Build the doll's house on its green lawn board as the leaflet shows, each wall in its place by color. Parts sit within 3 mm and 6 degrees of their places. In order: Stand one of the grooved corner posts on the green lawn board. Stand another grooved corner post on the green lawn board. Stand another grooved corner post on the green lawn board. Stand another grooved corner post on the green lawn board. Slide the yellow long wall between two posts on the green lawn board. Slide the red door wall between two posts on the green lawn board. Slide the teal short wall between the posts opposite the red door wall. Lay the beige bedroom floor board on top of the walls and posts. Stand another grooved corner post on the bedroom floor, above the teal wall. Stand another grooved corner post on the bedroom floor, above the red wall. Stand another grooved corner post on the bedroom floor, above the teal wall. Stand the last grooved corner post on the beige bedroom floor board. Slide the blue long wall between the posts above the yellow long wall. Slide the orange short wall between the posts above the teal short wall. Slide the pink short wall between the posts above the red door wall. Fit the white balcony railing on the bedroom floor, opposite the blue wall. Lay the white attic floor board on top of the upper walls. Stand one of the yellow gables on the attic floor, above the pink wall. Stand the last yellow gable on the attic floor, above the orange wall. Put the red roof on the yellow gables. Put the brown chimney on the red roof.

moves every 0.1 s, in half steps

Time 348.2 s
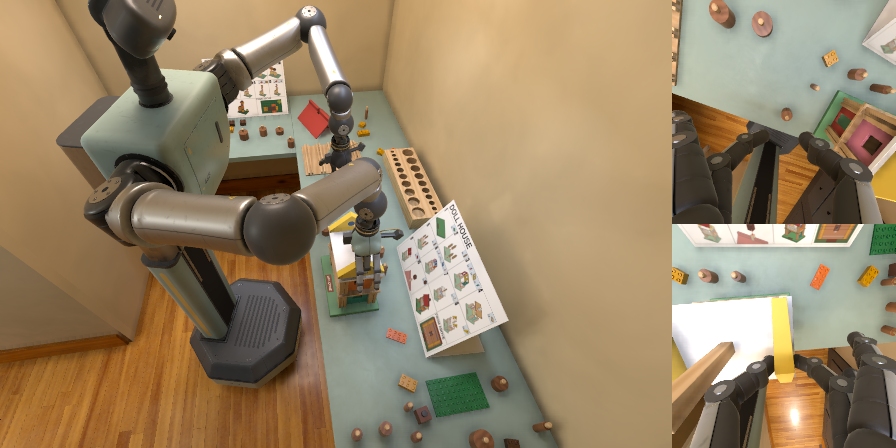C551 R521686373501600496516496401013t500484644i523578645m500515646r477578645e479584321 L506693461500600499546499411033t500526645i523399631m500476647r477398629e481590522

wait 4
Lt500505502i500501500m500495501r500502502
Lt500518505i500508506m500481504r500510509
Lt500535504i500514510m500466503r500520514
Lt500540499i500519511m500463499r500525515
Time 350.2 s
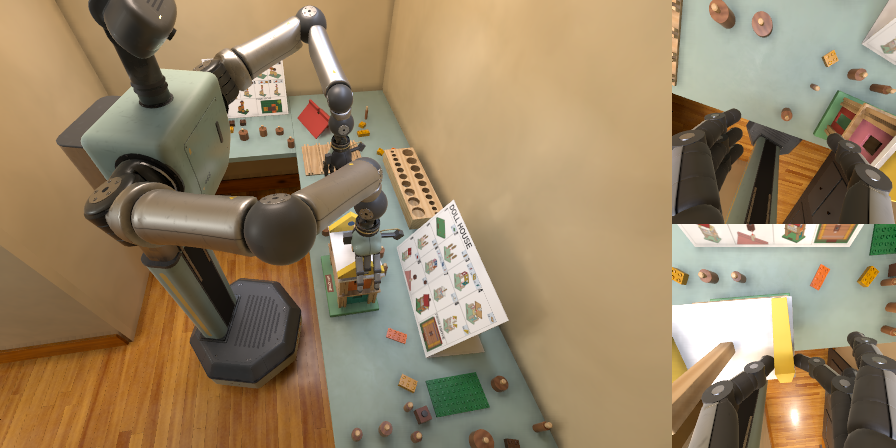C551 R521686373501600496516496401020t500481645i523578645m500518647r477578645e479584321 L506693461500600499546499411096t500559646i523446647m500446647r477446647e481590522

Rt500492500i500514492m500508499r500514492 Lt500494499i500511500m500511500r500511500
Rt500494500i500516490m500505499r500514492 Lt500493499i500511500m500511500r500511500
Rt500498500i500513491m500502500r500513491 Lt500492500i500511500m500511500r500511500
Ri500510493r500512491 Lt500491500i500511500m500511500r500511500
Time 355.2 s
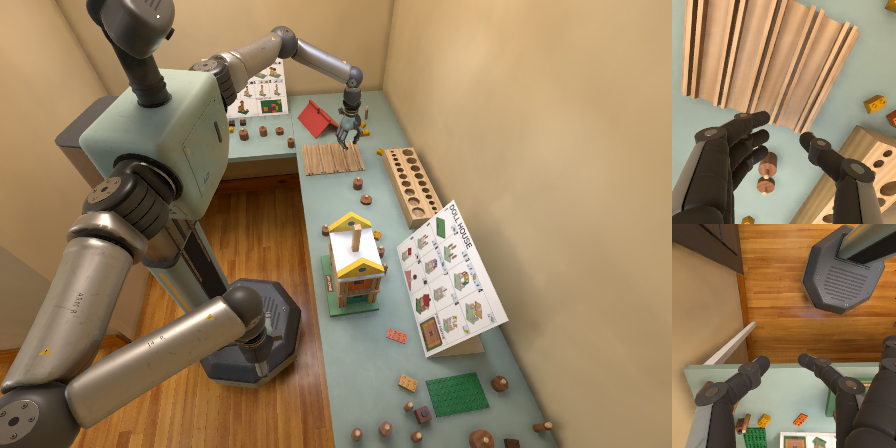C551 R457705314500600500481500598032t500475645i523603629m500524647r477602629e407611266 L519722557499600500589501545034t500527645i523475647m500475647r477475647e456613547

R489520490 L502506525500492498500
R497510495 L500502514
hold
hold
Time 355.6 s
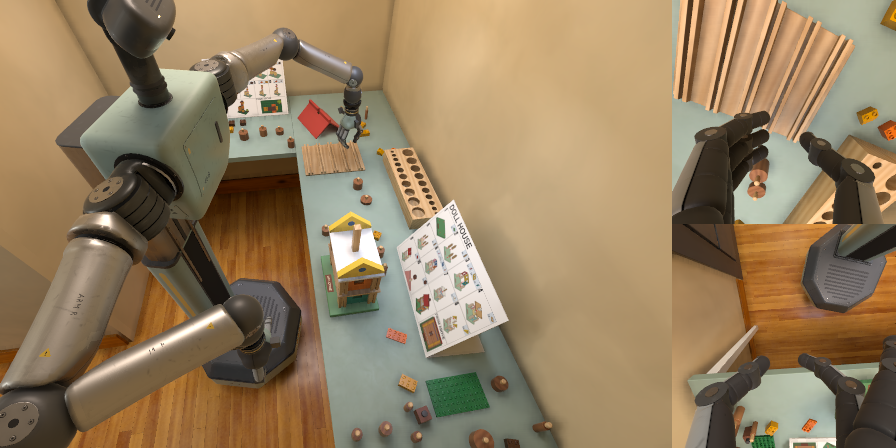C551 R456708312499600500484500599032t500475645i523603629m500524647r477602629e406612266 L520723561500600500588500548034t500527645i523475647m500475647r477475647e457613546

R496500499
hold
B499501500
B496507500
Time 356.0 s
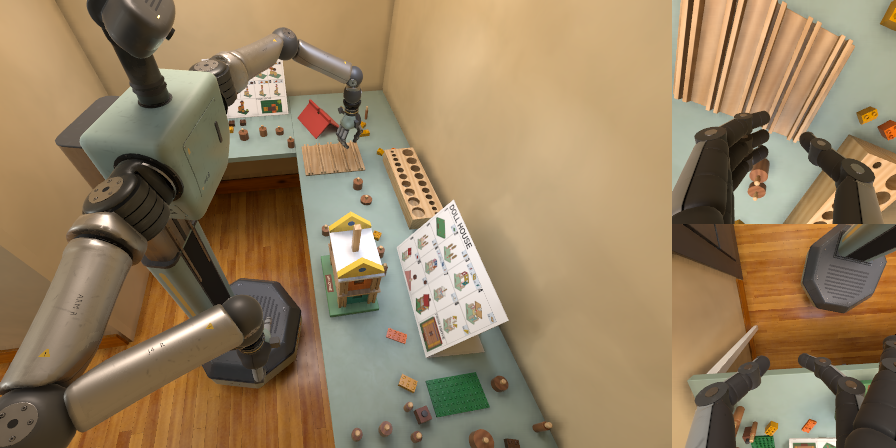C551 R456708312499600500484500599032t500475645i523603629m500524647r477602629e406612266 L519723561500600500588500548034t500527645i523475647m500475647r477475647e457613546

B490517500
L495500503500500500500 B484527499
R494492509498500498500 B479537499
B475544499
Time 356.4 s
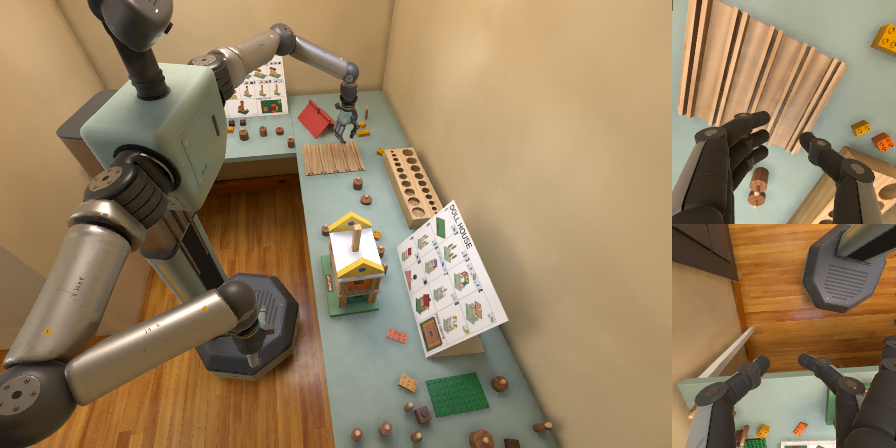C551 R450708323500600500484500599032t500475645i523603629m500524647r477602629e400612277 L515723571500600501588500548034t500527645i523475647m500475647r477475647e452613558

B471550499
B470553499
L500498498 B469556499
B467557499
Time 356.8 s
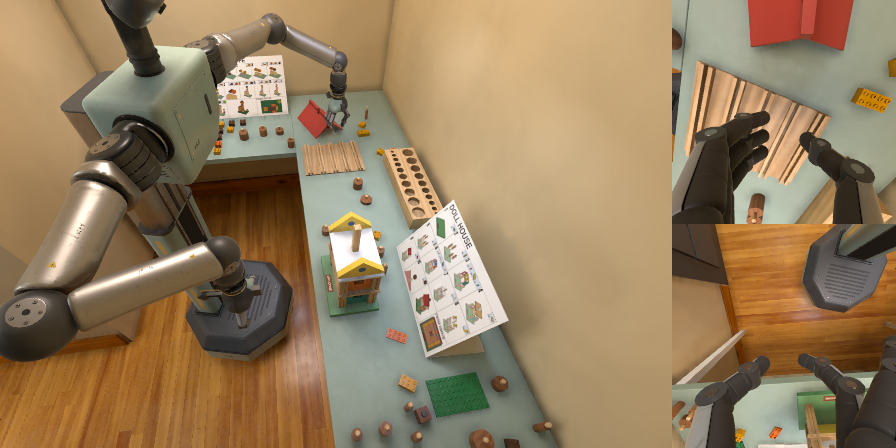C551 R440708348500600500485500599032t500475645i523603629m500524647r477602629e389612302 L505723595500600500588500547034t500527645i523475647m500475647r477475647e442613582

B468554499
B470551499
B473548499
B477540500
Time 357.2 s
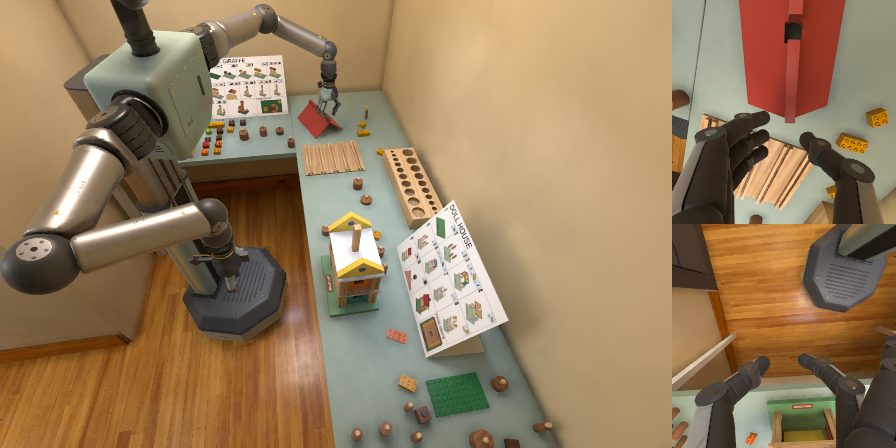C551 R428707372500600499485501599032t500475645i523603629m500524647r477602629e378612326 L494723620500600500588500547034t500527645i523475647m500475647r477475647e432613605

B482532500
B487523500
B492513499
hold
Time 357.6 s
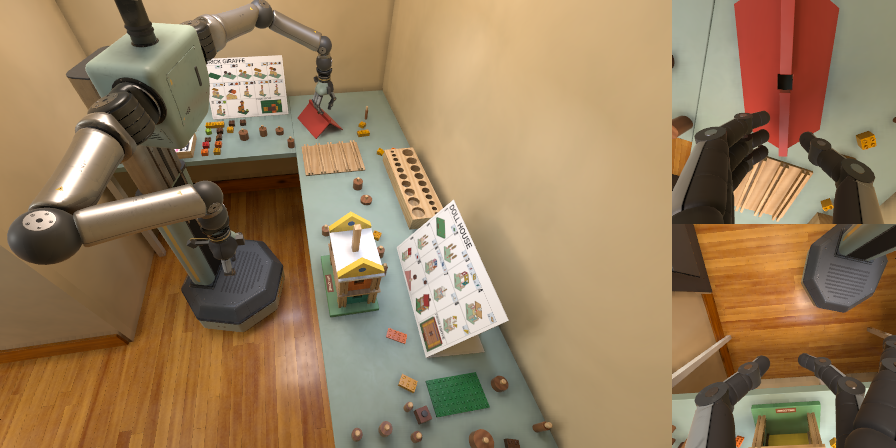C551 R424707384500600499485501599032t500475645i523603629m500524647r477602629e373612337 L490724631500600500588500547034t500527645i523475647m500475647r477475647e427613617

hold
hold
hold
hold
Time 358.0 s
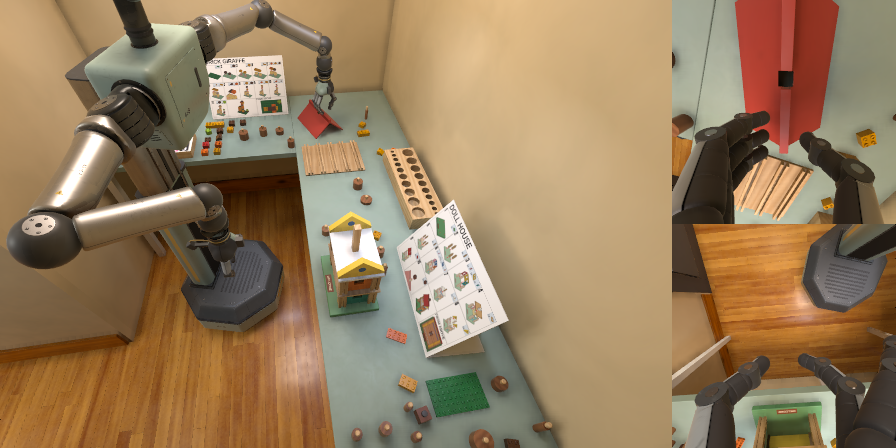C551 R424708382500600500485500599032t500475645i523603629m500524647r477602629e373612337 L490723630500600500588500547034t500527645i523475647m500475647r477475647e427613617

hold
hold
hold
hold
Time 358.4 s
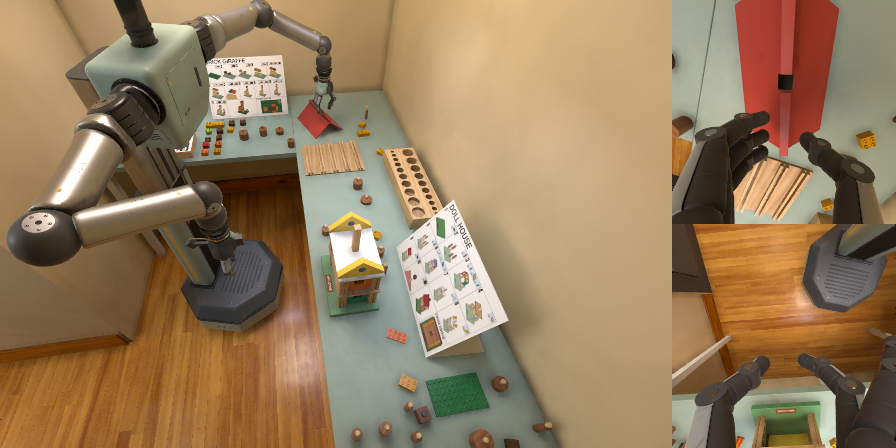C551 R423707383500600500485500599032t500475645i523603629m500524647r477602629e372612337 L489723631500600500588500547034t500527645i523475647m500475647r477475647e427613617

L490514515500494500500t500498500i500503500m500503500r500503500
L484532528500490500500t500499500i500501500m500501500r500501500e500524498
L486540522500492500500t500494498i500503499m500503499r500503499
L495538509t500499500i500501500m500501500r500501500
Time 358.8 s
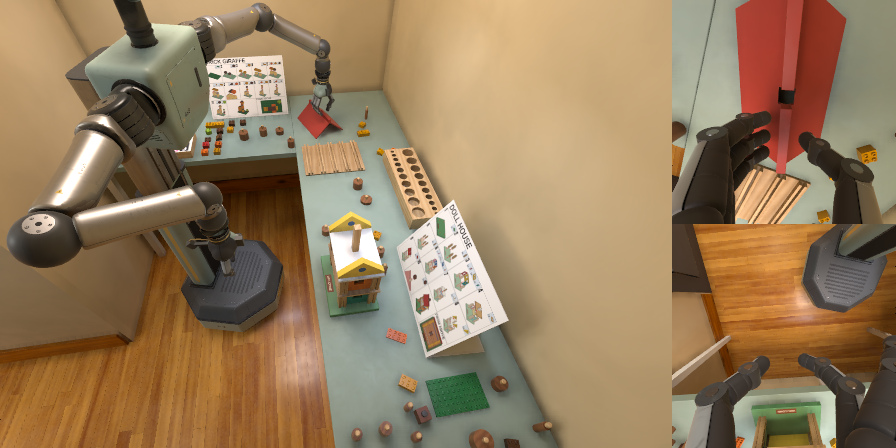C551 R423708383500600500485500599032t500475645i523603629m500524647r477602629e372612337 L487729634500600500586500551031t500525644i523477646m500477646r477477646e427617616

L498528500i500500501m500500501
L499516496t500494498i500504499m500504499r500504499
L498506498t500500501i500501500m500501500r500501500
Lt500499500i500501500m500501500
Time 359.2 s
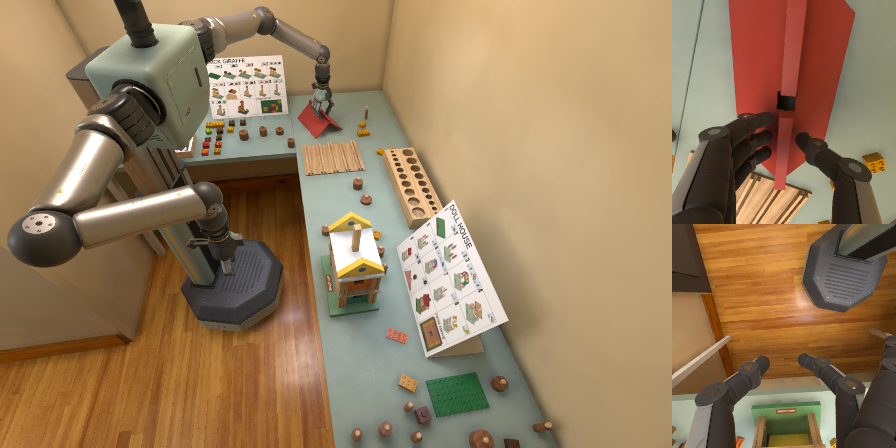C551 R424708383500600500485500599032t500475645i523603629m500524647r477602629e372612337 L488734635500600500586500552025t500522644i523479646m500479646r477479646e429619615

Lt500494498i500504499m500504499r500503499
Lt500500501i500500501m500500501r500500501
Lt500498500i500501500m500501500r500501500
Lt500502502
Lt500498501i500504500m500504500r500504500
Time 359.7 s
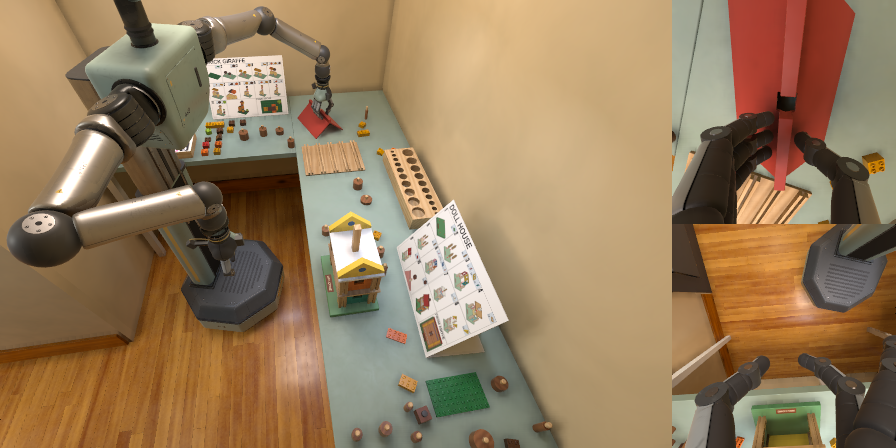C551 R423708383500600500485500599032t500475645i523603629m500524647r477602629e372612337 L488734635500600500586500551023t500521644i523480646m500480646r477480646e429619615

Lt500497500i500505500m500505500r500504500
Lt500495500r500504500
Lt500495500i500505500m500505500r500505500
Lt500496500i500505500m500505500
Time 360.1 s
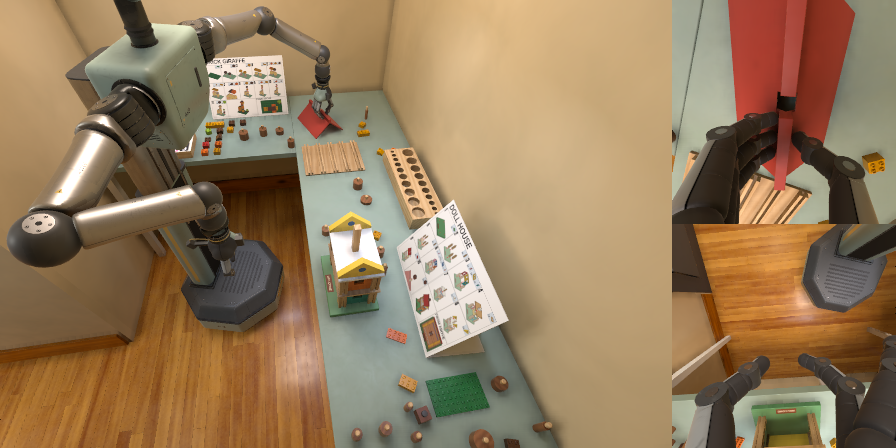C551 R423708383500600500485500599032t500475645i523603629m500524647r477602629e372612337 L488734635500600500586500551015t500517645i523485647m500485647r477484646e429619615

Lt500495500i500505500m500505500r500504500
Lt500501500i500499500m500499500r500505500
Lr500502500
Lt500488495i500507497m500507497r500505498
Lt500476489i500514495m500514495r500510495
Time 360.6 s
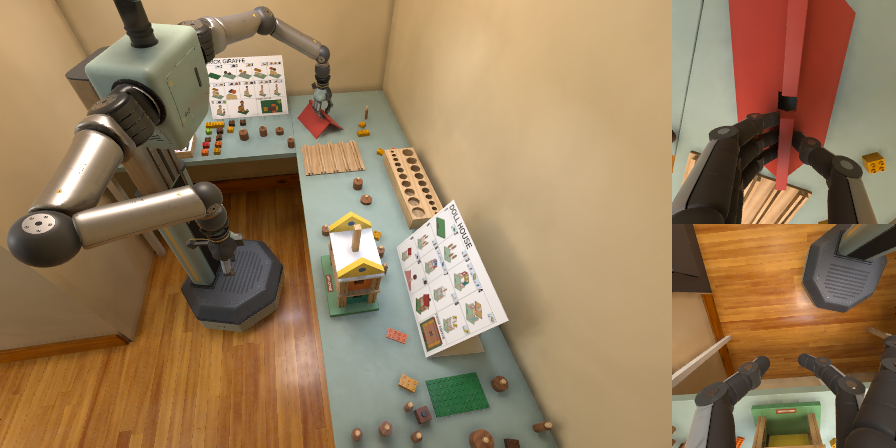C551 R423708383500600500485500599032t500475645i523603629m500524647r477602629e372612337 L488734635500600500586500551010t500515645i523488646m500488646r477488647e429619615

L498494500t500470484i500517493m500517493r500515493
L496466497t500472484
L496438489
L490428458500502500500
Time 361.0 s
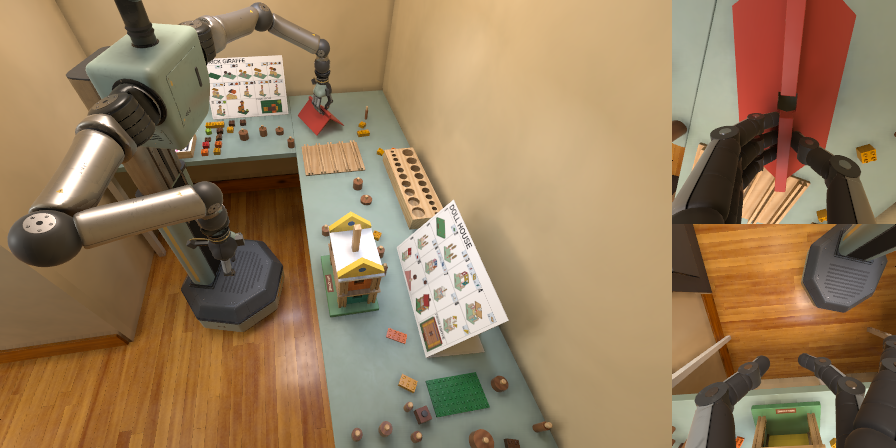C551 R424708383500600500485500599032t500475645i523603629m500524647r477602629e372612337 L487726633500600500586500551008t500514644i523488646m500488646r477488646e426616617

L483428427500504500500
L480432406500506500500
L479440398500506502500
L480446396500506502500
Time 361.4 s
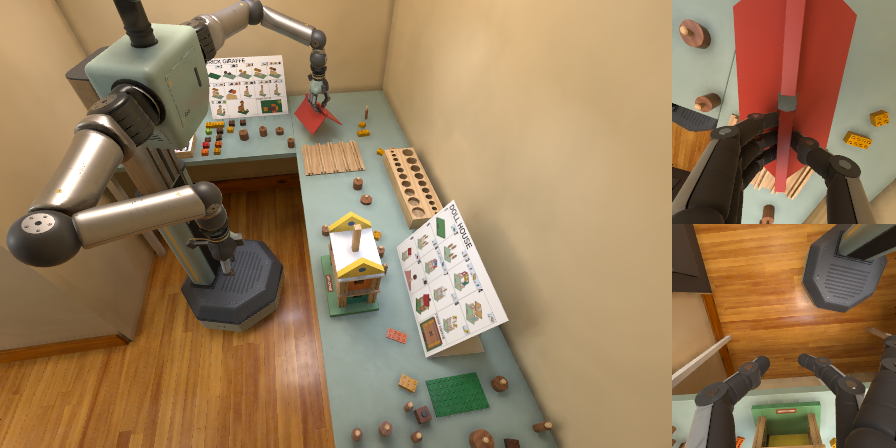C551 R423708383500600500485500599032t500475645i523603629m500524647r477602629e372612337 L484712612500600500588500548008t500513644i523488647m500488646r477488646e417612621

L480448396500506502500
L478448395500506502500e509484495
L480446396500506502500e520482489
L479446398500506502500e528484486
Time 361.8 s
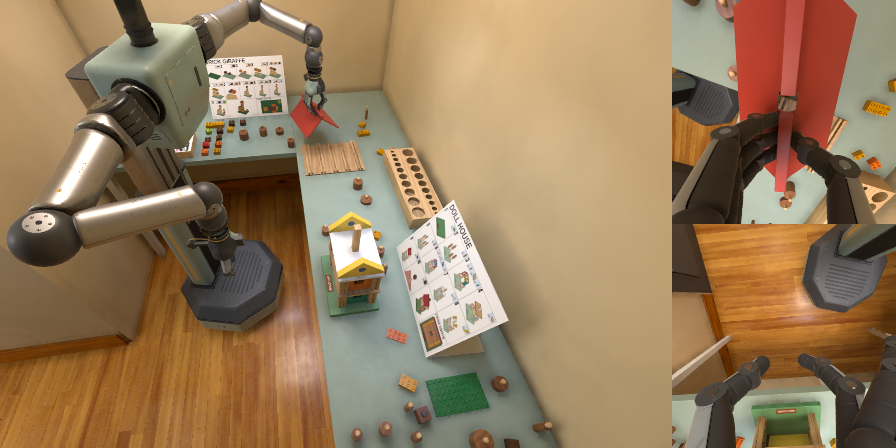C551 R423708383500600500485500599032t500475645i523603629m500524647r477602629e373612337 L480701589500600500590500544008t500513644i523488647m500488646r477488646e418609621

L478446395500508502500e535476481
L478446395500508502500e542456476
L479448398499508504500e549446469
L479446400499508504500e552442462
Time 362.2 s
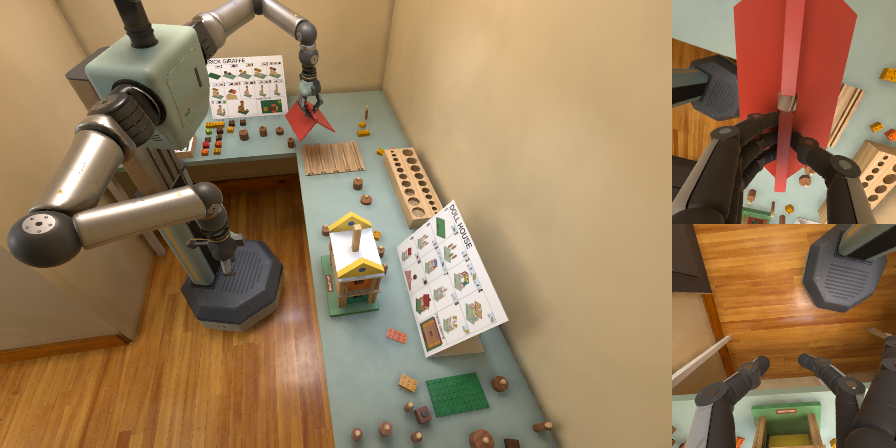C551 R423708383500600500485500599032t500475645i523603629m500524647r477602629e372612337 L476690566498600500592502538008t500513644i523488647m500488646r477488646e426601617

L477446397500506502500e554436454
L477448397500506502500e552438451
L478446395500508502500e552430441
L479446398498508502500e549434433
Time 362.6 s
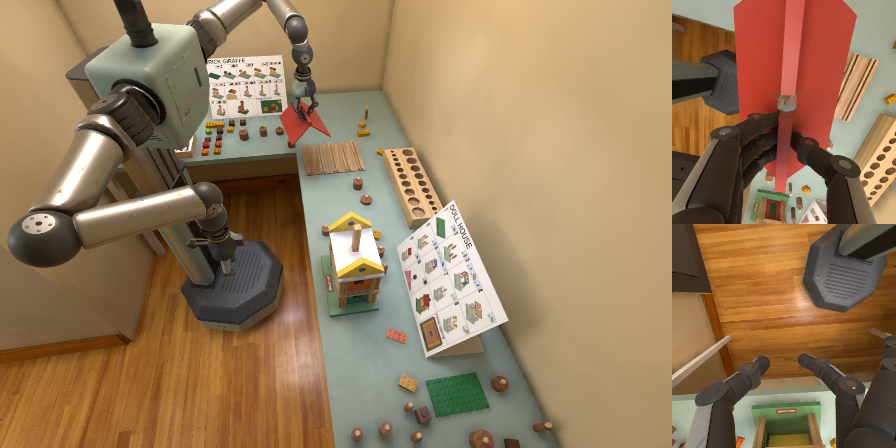C551 R423708383500600500485500599032t500475645i523603629m500524647r477602629e373612337 L472678544498600500594502533008t500513644i523488647m500488646r477488646e437587606

L479448398499508504500t500474485i500517492m500517493e549446431
L478446395499508504500e543436420
L479448398498508502500e531430416
L479446400498508502500e527442417
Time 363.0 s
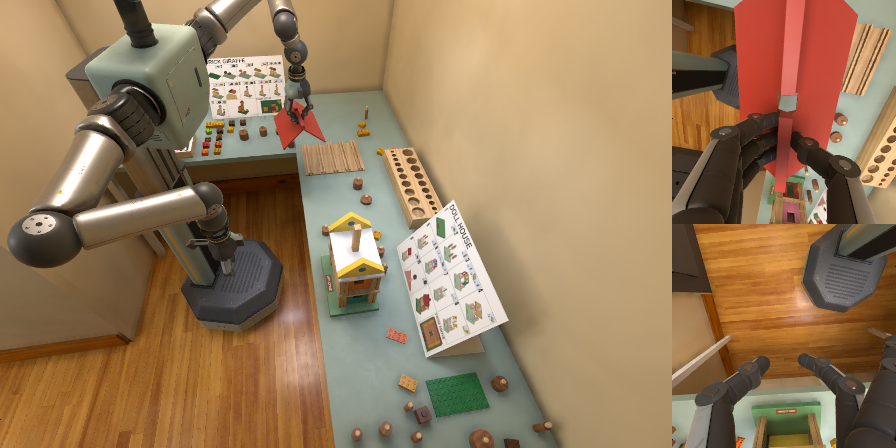C551 R424708383500600500485500599032t500475645i523603629m500524647r477602629e373612337 L468667521496600500596504528008t500513644i523488647m500488646r477488646e445573589

L479446398500508502500e529456415
L479448398500506502500e526462413
L479448400498506502500e519464414
L479446398498506502500e513464413
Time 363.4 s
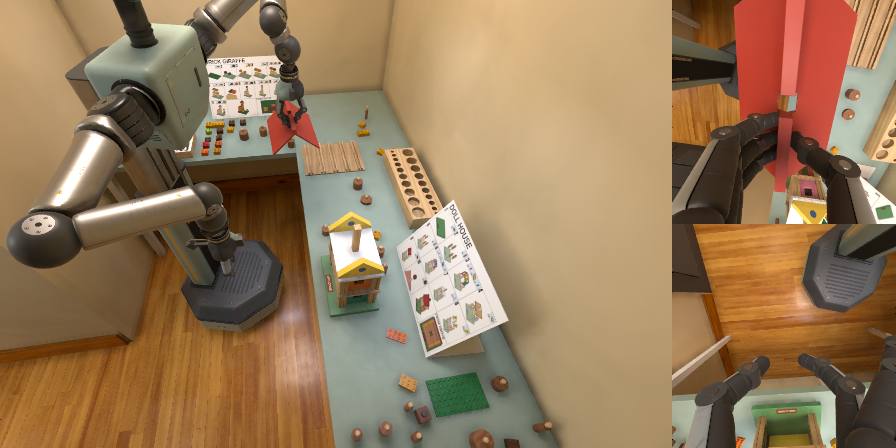C551 R424708383500600500485500599032t500475645i523603629m500524647r477602629e372612337 L464656498495600499597505523008t500513644i523488647m500488646r477488646e451564571

L481448400500506500500e508466410
L480450404500506500500e504472412
L482452410498506502500e498476419
L484458423498504502500e495478428
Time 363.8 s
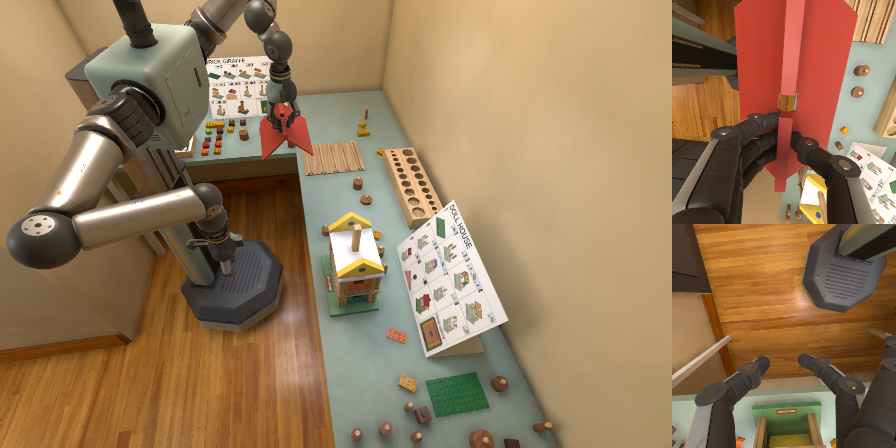C551 R423708382500600500485500599032t500475645i523603629m500524647r477602629e372612337 L460646479495600499598505519008t500513644i523488647m500488646r477488646e451557552

L486464435500504500500e492482436
L488470448e490486444
L488476458e491490456
L490482470e495494469
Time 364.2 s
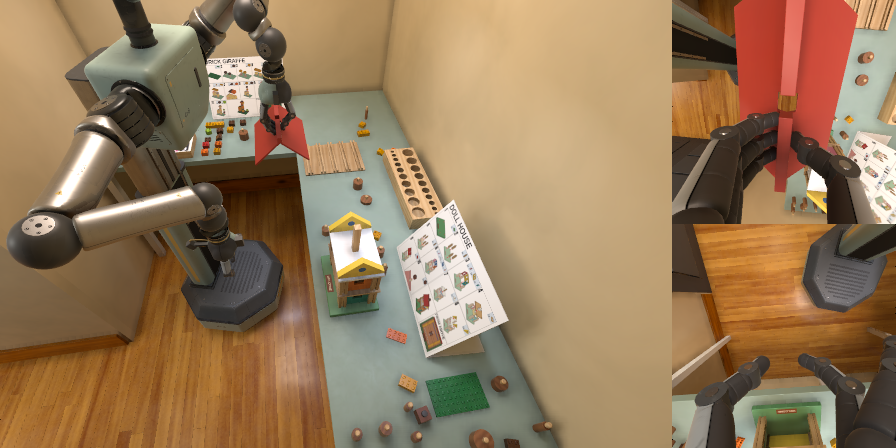C551 R423708383500600500485500599032t500475645i523603629m500524647r477602629e373612337 L458640465494600499598506517008t500513644i523488647m500488646r477488646e449554540

L495488481498502500500e495496479
L497492493
hold
hold
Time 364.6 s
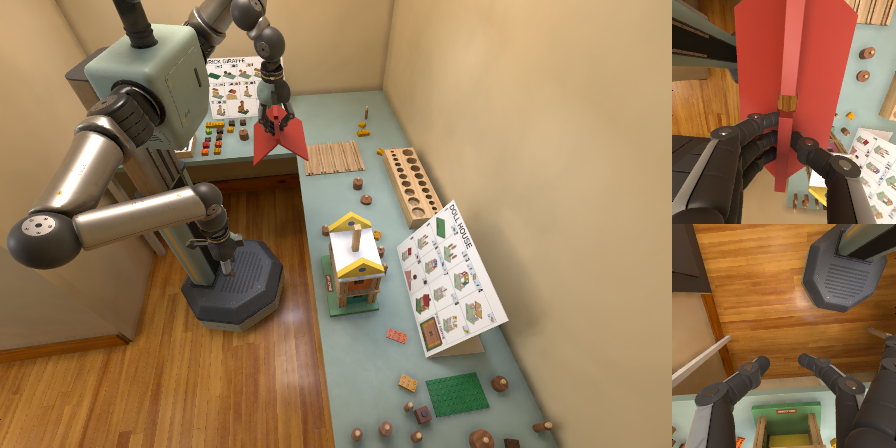C551 R423708383500600500485500599032t500475645i523603629m500524647r477602629e373612337 L458639463494600499599506516008t500513644i523488647m500488646r477488646e448553538

Lt500475486i500518492
hold
L498498502502500500500
B502498500
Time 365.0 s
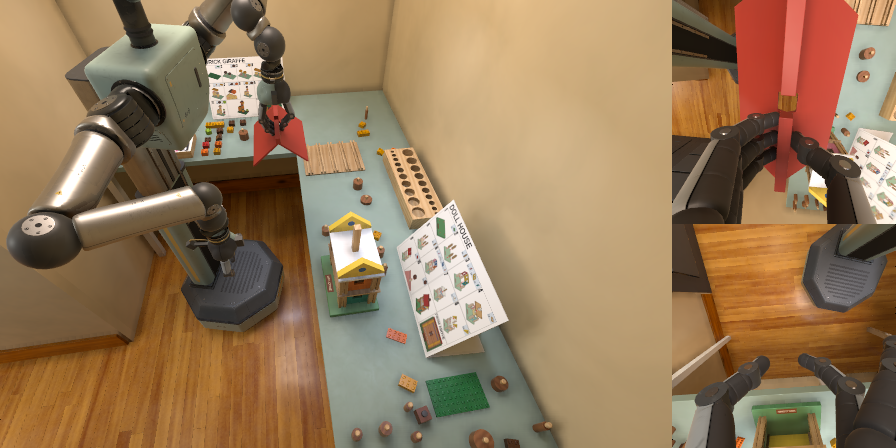C551 R423708383500600500485500599032t500475645i523603629m500524647r477602629e373612337 L458639463494600499599506516008t500513644i523488647m500488646r477488646e448553537

B506494500
B512487500
B519480500
B526473500
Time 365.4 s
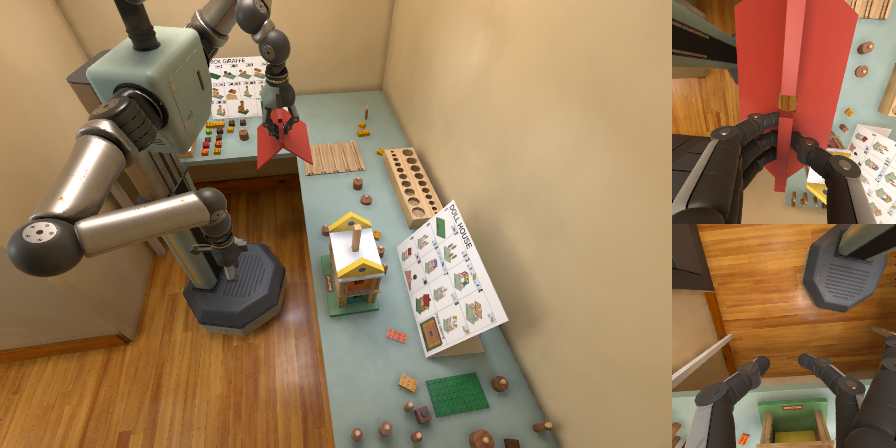C551 R429707376500600500485501599032t500475645i523603629m500524647r477602629e377612331 L463638457494600499599506516008t500513644i523488647m500488646r477488646e453553531

B531467500
B536462500
B540458500
B543455500
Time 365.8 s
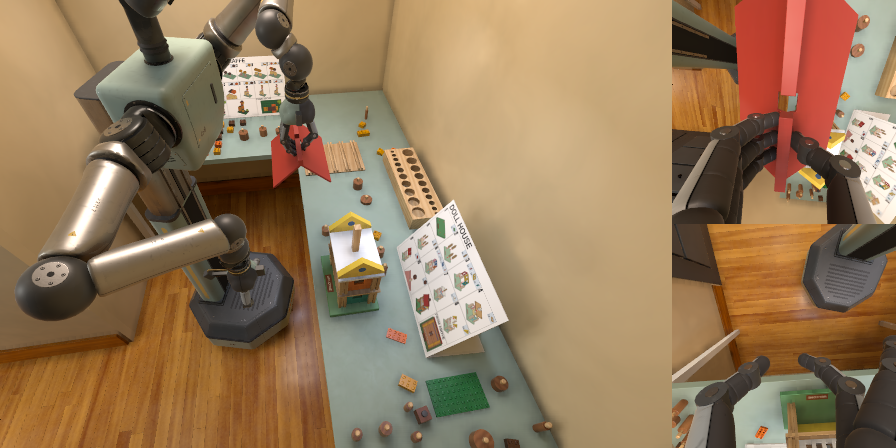C551 R443708356500600500485500599032t500475645i523603629m500524647r477602629e390612313 L477639437494600499599506516008t500513644i523488647m500488646r477488646e466553513

B545453501
B547450501
B546451500
B546451500
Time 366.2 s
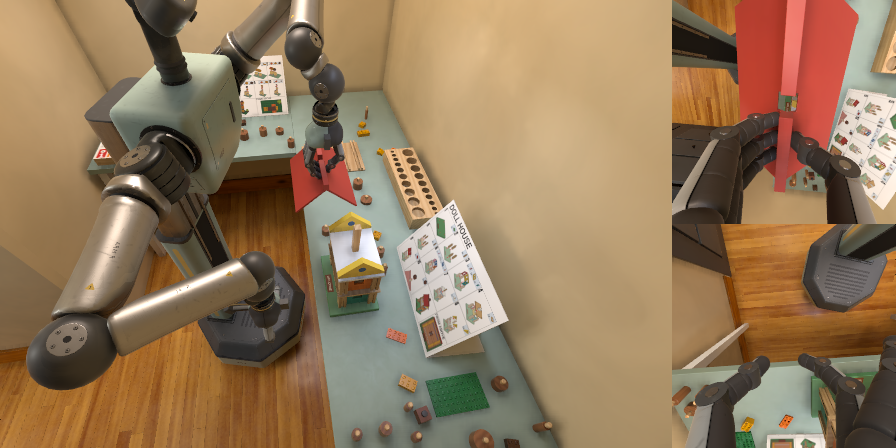C551 R461708333500600500485500599032t500475645i523603629m500524647r477602629e408612290 L495639413494600499599506516008t500513644i523488647m500488646r477488646e483553490

B545453500
B542456500
B540459500
B535463500
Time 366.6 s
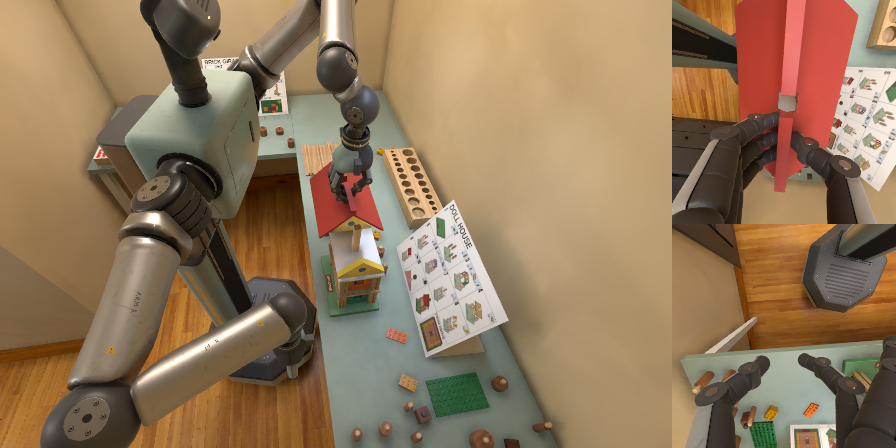C551 R477708312500600500485500599032t500475645i523603629m500524647r477602629e424612268 L511639392494600499599506516008t500513644i523488647m500488646r477488646e500553469

B530469500
B524475500
B517481500
B511487500
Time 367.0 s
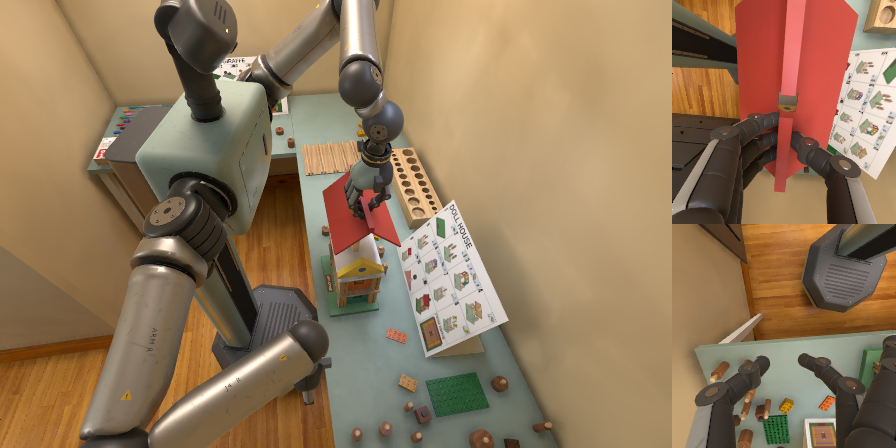C551 R486708301500600500485500599032t500475645i523603629m500524647r477602629e434612256 L520639381494600499599506516008t500513644i523488647m500488646r477488646e509553457

hold
hold
hold
hold
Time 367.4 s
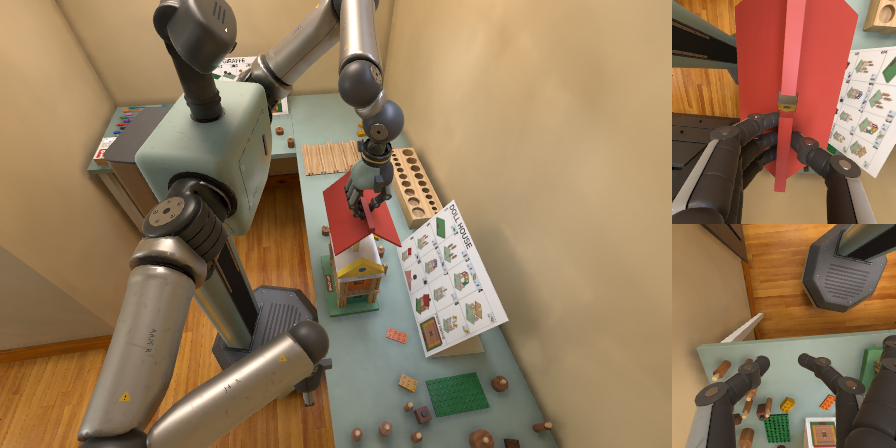C551 R485707301500600500485500599032t500475645i523603629m500524647r477602629e435612254 L519638381494600499599506516008t500513644i523488647m500488646r477488646e510553455

hold
hold
hold
hold
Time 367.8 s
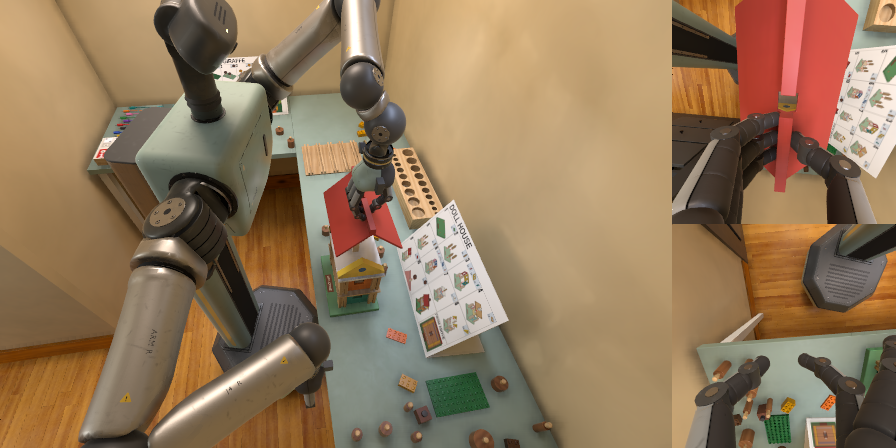C551 R486708300500600500485500599032t500475645i523603629m500524647r477602629e435612254 L520639380494600499599506516008t500513644i523488647m500488646r477488646e510553455

hold
hold
L499522506t500475487i500518491m500518492
L499548506
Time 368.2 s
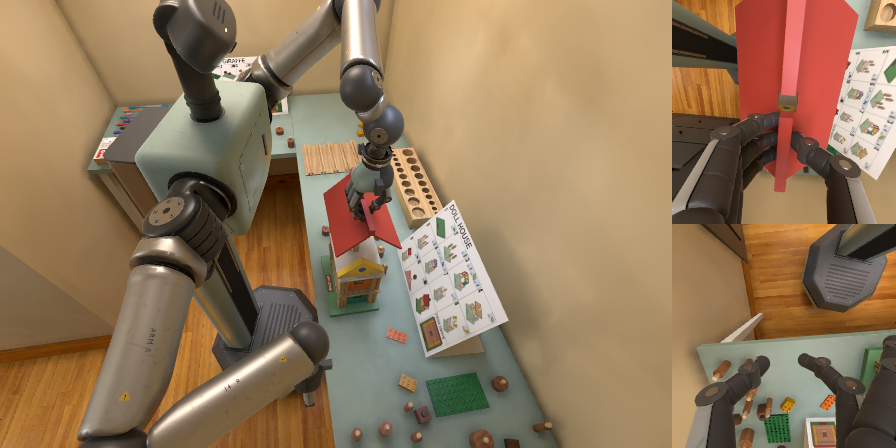C551 R486708300500600500485500599032t500475645i523603629m500524647r477602629e435612254 L520642381494600499599506516008t500514644i523488646m500488646r477488646e511554455

L501564508
L500564510
L498560512
L498552510
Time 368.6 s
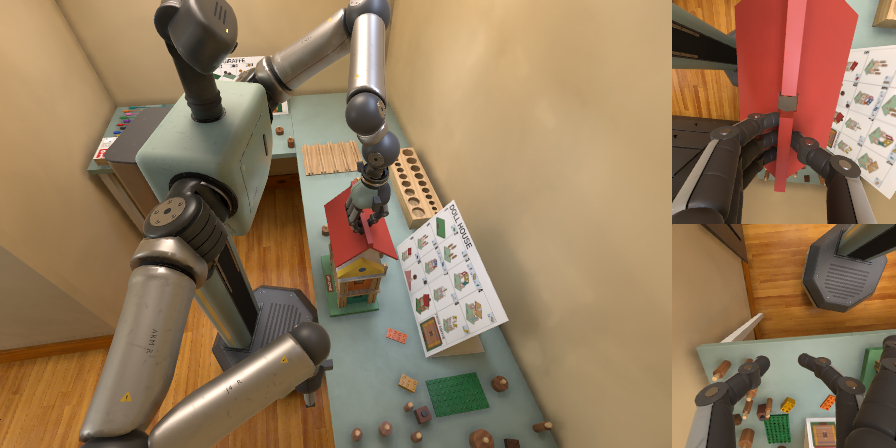C551 R486708300500600500485500599032t500475645i523603629m500524647r477602629e435612254 L520656382494600500599506516008t500514644i523488646m500488646r477488646e517561455

L499542508
L499532506500498500500
L497520506
L497512504e503504496
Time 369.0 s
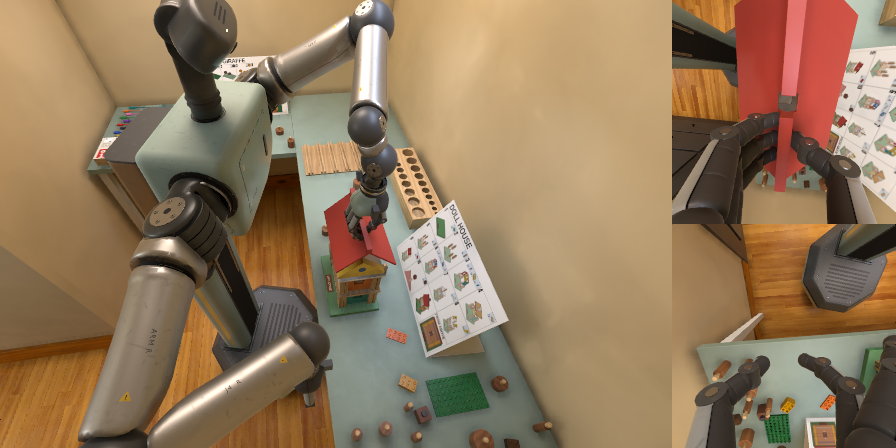C551 R486708300500600500485500599032t500475645i523603629m500524647r477602629e435612254 L521663383494600499598506517008t500514644i523488646m500488646r477488646e520566454

L497504504e499500496
Le500500498
hold
hold
hold
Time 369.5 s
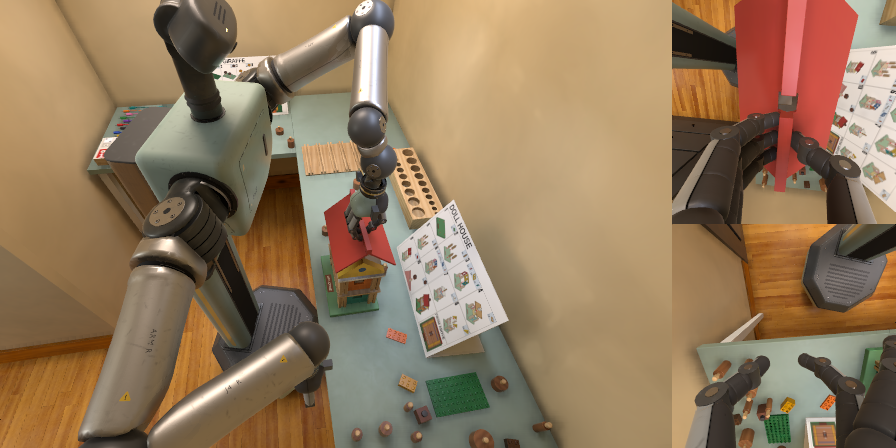C551 R486708300500600500485500599032t500475645i523603629m500524647r477602629e435612254 L521664383494600499598506517008t500514644i523488646m500488646r477488646e520566454

hold
L497498504
L497498506
hold
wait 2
